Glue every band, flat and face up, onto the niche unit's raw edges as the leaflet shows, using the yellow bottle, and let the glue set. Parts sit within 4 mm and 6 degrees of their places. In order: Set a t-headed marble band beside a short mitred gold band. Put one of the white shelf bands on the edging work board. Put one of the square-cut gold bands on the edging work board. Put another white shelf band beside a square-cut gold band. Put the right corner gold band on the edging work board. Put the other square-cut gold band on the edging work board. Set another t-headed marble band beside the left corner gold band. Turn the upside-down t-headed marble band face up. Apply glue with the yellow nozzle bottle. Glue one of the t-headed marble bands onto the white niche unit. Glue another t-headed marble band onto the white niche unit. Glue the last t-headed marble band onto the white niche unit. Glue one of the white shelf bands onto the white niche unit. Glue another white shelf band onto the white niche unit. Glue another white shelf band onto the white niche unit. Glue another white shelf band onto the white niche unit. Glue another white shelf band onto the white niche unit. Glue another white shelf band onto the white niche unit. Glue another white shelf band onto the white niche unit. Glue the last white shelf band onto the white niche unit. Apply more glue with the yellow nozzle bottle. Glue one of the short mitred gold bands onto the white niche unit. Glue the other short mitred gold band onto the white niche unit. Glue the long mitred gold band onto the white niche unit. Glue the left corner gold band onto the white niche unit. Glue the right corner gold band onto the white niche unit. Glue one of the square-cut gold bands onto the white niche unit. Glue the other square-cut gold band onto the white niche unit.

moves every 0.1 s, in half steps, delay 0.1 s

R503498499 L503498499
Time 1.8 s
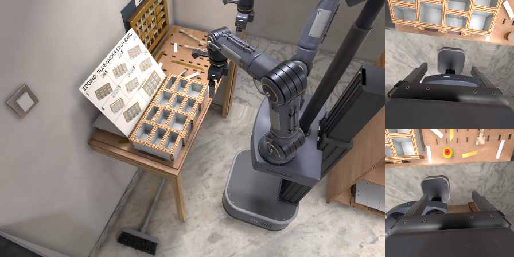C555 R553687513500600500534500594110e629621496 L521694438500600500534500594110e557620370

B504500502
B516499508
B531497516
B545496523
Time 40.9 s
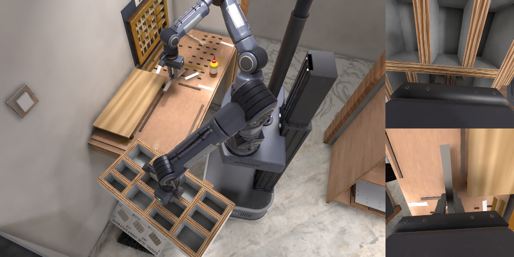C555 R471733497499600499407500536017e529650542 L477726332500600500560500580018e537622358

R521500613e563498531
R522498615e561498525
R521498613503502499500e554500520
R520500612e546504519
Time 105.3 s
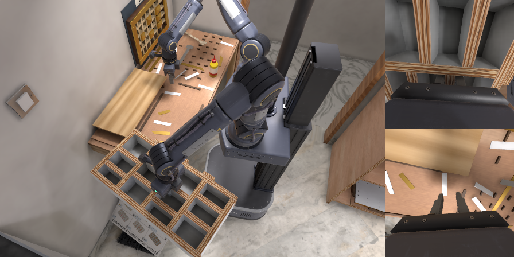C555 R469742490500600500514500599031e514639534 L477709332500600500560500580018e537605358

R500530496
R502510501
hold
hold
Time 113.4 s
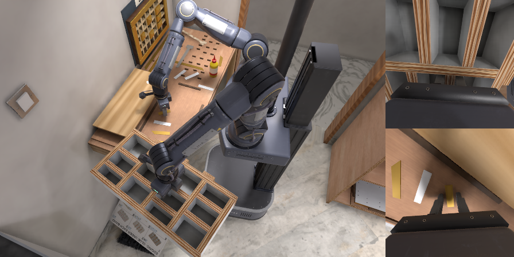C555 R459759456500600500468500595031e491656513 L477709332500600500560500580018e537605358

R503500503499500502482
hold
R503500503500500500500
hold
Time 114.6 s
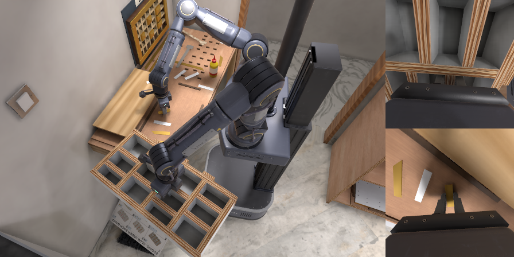C555 R459756456500600500468500595017e492656513 L477709332500600500560500580018e537605358

R492406512500494500500
R479406532500490500500
R462422555500488500500e526480536
R447448575500488500500e517502541
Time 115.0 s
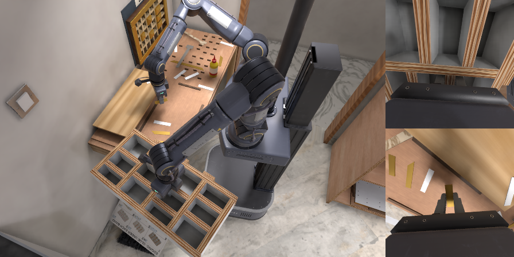C555 R455738460500600500463500593017e497647517 L477709332500600500560500580018e537605358

R437480586500488500500
R437512586500488500500
R447534575499488502500
R467544549
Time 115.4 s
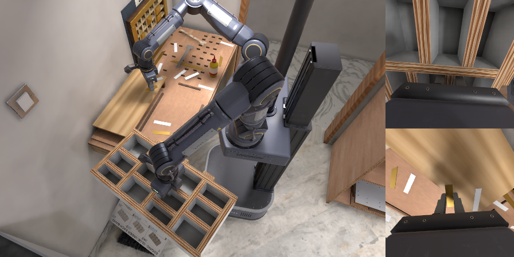C555 R443736477500600500455500590017e500649524 L477709332500600500560500580018e536604358

R484546526501496503500
R496534509
R500518504500500500514
R502508501
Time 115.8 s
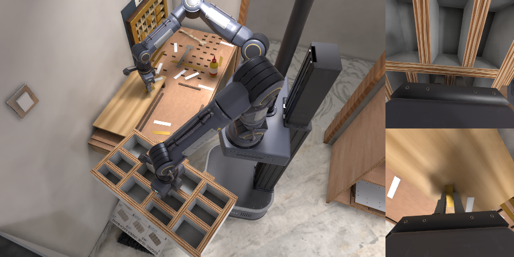C555 R439744482499600500453500588017e498655526 L477709332500600500560500580018e536605358

R504502502
hold
hold
hold
hold
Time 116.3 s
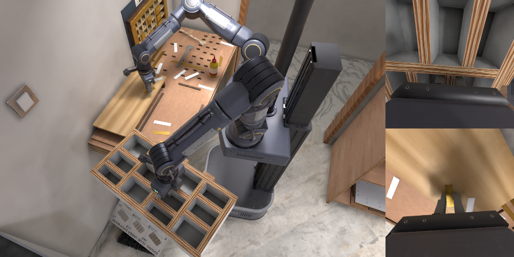C555 R439745482500600500453500588017e498656526 L477709332500600500560500580018e536605358

hold
hold
hold
R504476495500504500500e503494499
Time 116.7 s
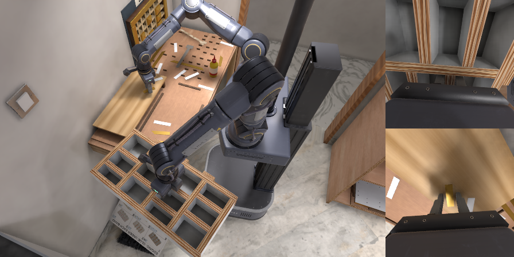C555 R439745482500600500453500588031e498656526 L477709332500600500560500580018e536605358

R508452486500510500500e506480496
R519444463500520500500
R529452441500530500500
R536470424500536500500
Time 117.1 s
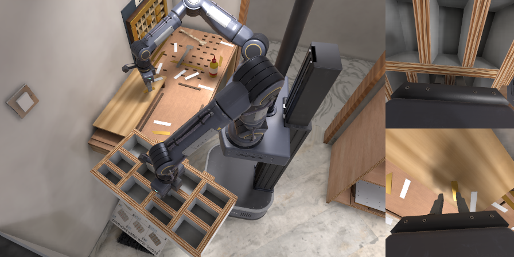C555 R442735475500600500466500594031e499650523 L477709332500600500560500580018e536604358

R539484419500536500500
R541494415500536500500
R541498415500538500500e485490450
R541504415500538500500e484498449
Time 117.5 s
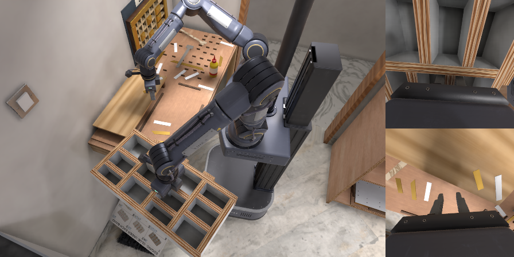C555 R449733459500600500489500599031e497645515 L477709332500600500560500580018e536604358

R539514419498536499500
R535536428498536499500
R527554444500534500500
R517558466499524502500
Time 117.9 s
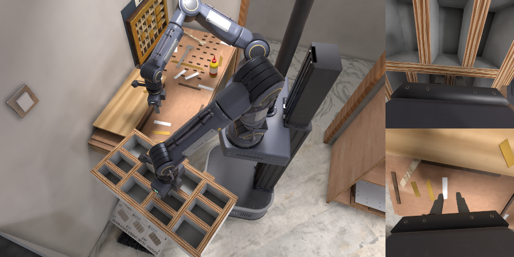C555 R456741441500600501518499598031e492646501 L477709332500600500560500580018e537605358

R509548484499514502500
R505528498
R504508502
hold
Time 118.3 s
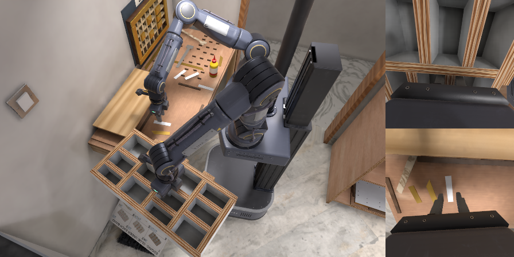C555 R457747439500600501524500597031e491649498 L477709332500600500560500580018e537605358

hold
R502520501
R504544502
R504550502e485536495
R502540501
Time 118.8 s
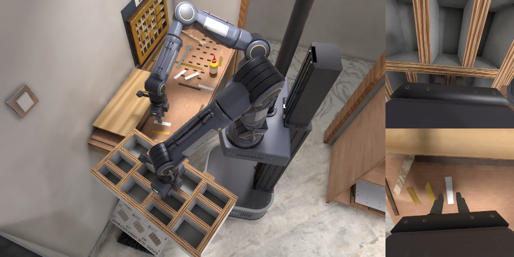C555 R457752439500600500524500597031e489651497 L477709332500600500560500580018e537605358

R503528503498500499500
R503514503
R502504501
R502500501
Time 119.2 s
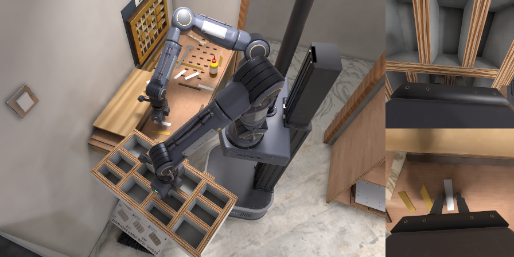C555 R457759439500600500524500597031e488656497 L477709332500600500560500580018e537605358

hold
R504500502499500502482
hold
R504500502500500500500
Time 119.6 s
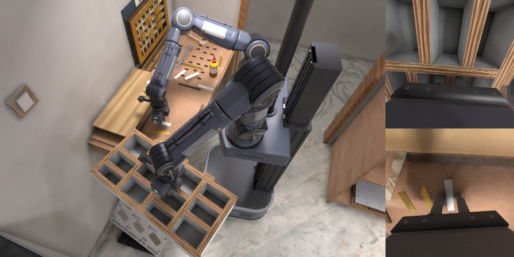C555 R457759439500600500524500597031e488656497 L477709332500600500560500580018e536605358

hold
hold
hold
hold
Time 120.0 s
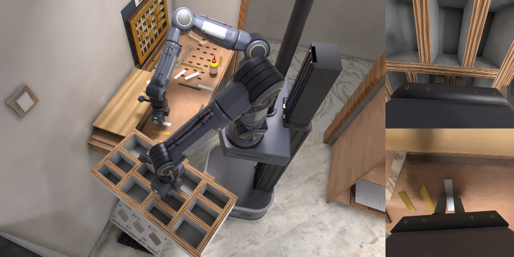C555 R457759439500600500524500597017e488656497 L477709332500600500560500580018e536605358

R501500503500500500494
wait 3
R504478502
R503454503500498500500
R500426504499494502500
R496414509500486500500
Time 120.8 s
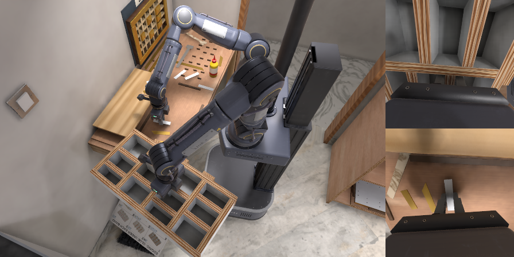C555 R457753439500600500523500597017e490651498 L477709332500600500560500580018e536605358

R481412522500474500500e518472528
R466422537500464500500e514486537
R452446553500462500500e508502536
R441466563500460500500
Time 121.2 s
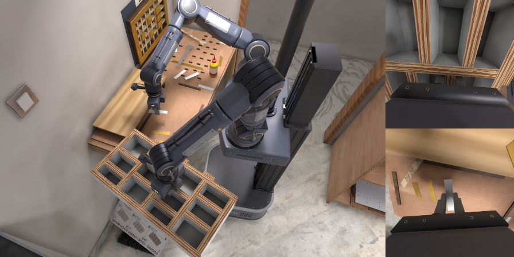C555 R452736444500600500503500600017e493647505 L477709332500600500560500580018e537605358

R435488567500460500500
R434502569500460500500
R438520564500462500500
R445532559501464503500
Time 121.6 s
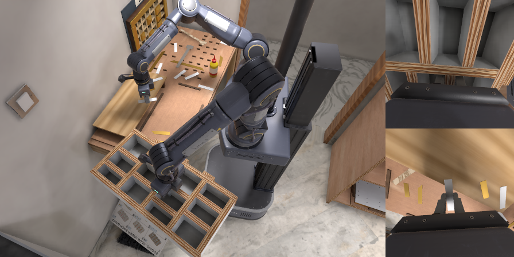C555 R438734458501600499475501597017e492653510 L477709332500600500560500580018e537605358

R462542540501476503500
R482544520499490502500e488540503
R496534509
R503518503500500500514
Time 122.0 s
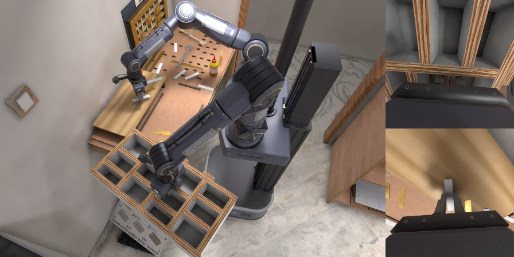C555 R431743465500600499461501592017e490660512 L477709332500600500560500580018e537605358

R504506502
hold
hold
hold
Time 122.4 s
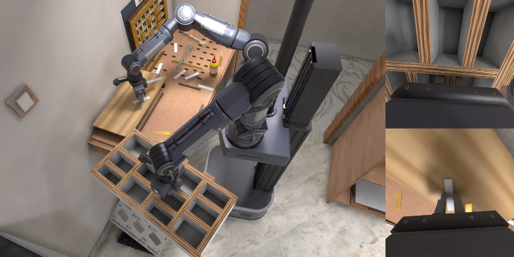C555 R431745465500600500461500592021e490661511 L477709332500600500560500580018e537605358

hold
hold
hold
R505478498
R511456490500504500500
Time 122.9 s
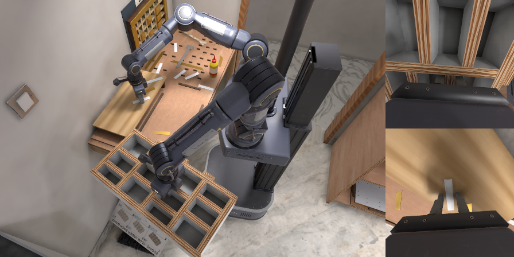C555 R431745465500600500461500592031e490661511 L477709332500600500560500580018e537605358

R524444467500514500500
R537448447499522502500
R548464427499524502500
R553482421500526500500e497482463
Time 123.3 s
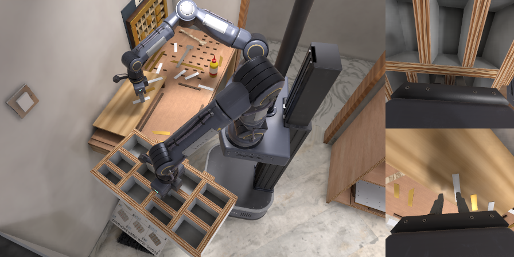C555 R435735458500600500469500595031e491654509 L477709332500600500560500580018e537605358

R556494415500526500500
R558500416500526500500
R558506416500526500500
R554516419498526499500
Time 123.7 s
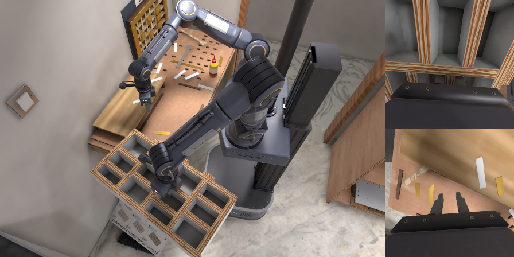C555 R447733439499600500490500599031e491648497 L477709332500600500560500580018e537605358

R545538435498524499500
R535554452498522499500
R523556473500516500500e486530472
R511546490500508500500
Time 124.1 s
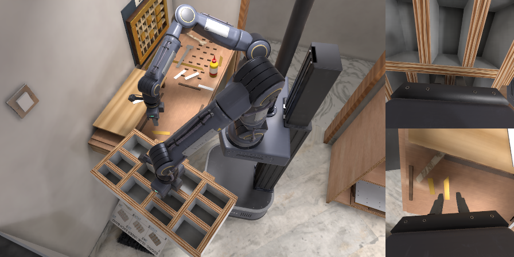C555 R455743425500600500507500600031e489652488 L477709332500600500560500580018e537605358

R503524497
R502508501
hold
hold
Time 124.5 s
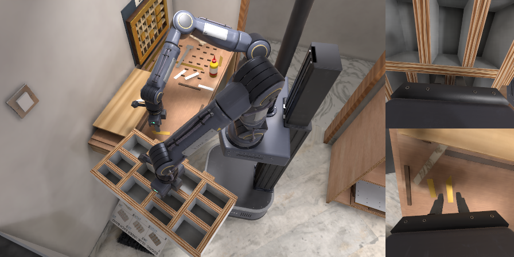C555 R456747424500600500509500600031e488654488 L477709332500600500560500580018e537605358

R504520502
R504542502
R504550502
R504540502
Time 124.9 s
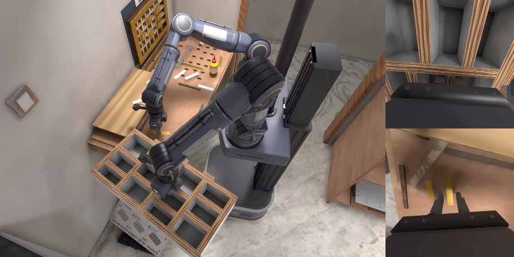C555 R456753424500600500509500600031e487656487 L477709332500600500560500580018e537605358

R504528502
R502514501499502502500
hold
hold
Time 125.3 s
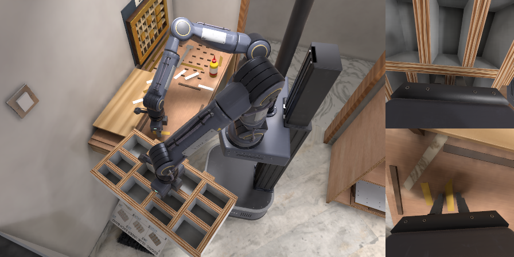C555 R456759424500600500510500600031e486660485 L477709332500600500560500580018e537605358

hold
R503500503500500500482
hold
hold
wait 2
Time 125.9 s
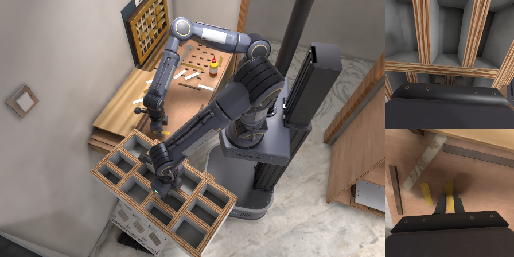C555 R456759424500600500510500600017e486660485 L477709332500600500560500580018e537605358

hold
R502498501500500500495
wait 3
R504480502
R503456503e506482511
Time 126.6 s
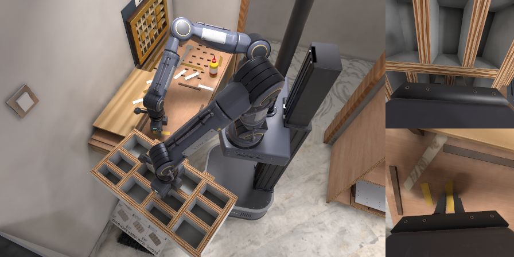C555 R456758424500600500510500600017e486659485 L477709332500600500560500580018e537605358

R502428505500502500500e510470518
R497412512500508500500
R487406529500514500500
R474418552500520500500
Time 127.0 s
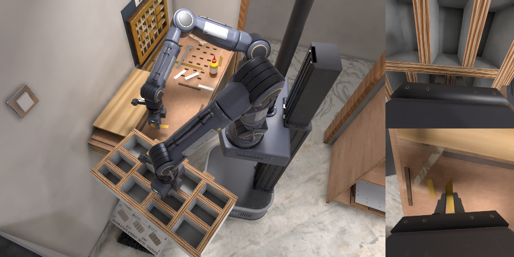C555 R455743426500600500513500599017e488653489 L477709332500600500560500580018e537605358

R460444574500524500500
R452470588500524500500
R447488597500524500500e505506553
R447494599500524500500e504512550
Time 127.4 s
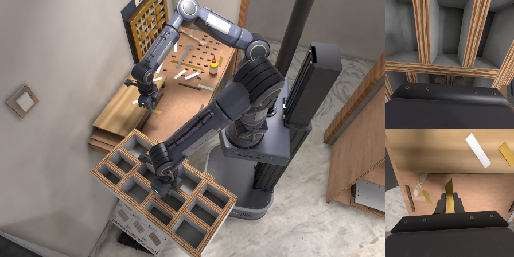C555 R445733444500600500532500595017e492647501 L477709332500600500560500580018e537605358

R448498595500524500500e503516543
R447500597500524500500
R447500597499524502500
R448500595499524502500
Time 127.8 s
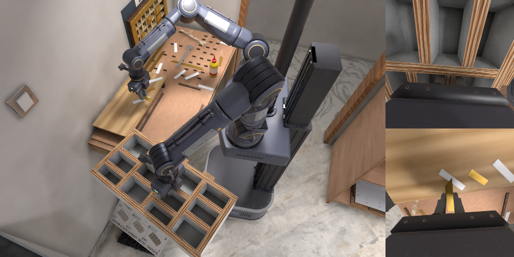C555 R434733462500600500546500589017e493649508 L477709332500600500560500580018e537605358

R448500595502524501500
R448506595502524501500
R452520586500522500500
R459534576500520500500
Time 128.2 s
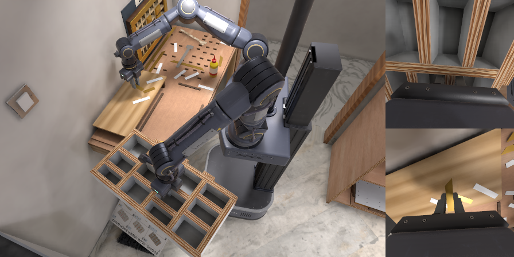C555 R422735483500600500562500578017e492655513 L477709332500600500560500580018e537605358

R474544552502512501500
R488542526
R499530508499500502500e494526504
R502518505499500502514e494520504
